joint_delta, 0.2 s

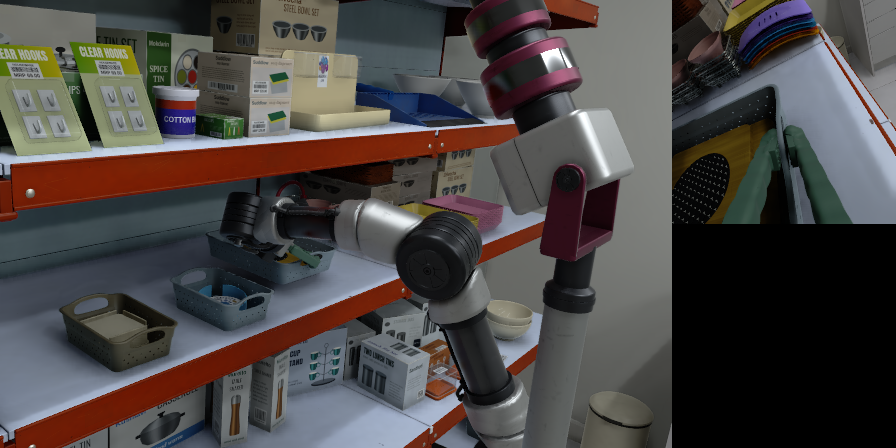R joints -51 20 -41 82 132 -86 117, 538 -45 1284, 15 -86 -49, -96 0 -29, 0. Torso joints 139. Camera -253 906 1691, 59 -77 -26, -78 -62 8

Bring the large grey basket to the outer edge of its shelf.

R465432497579461491536499
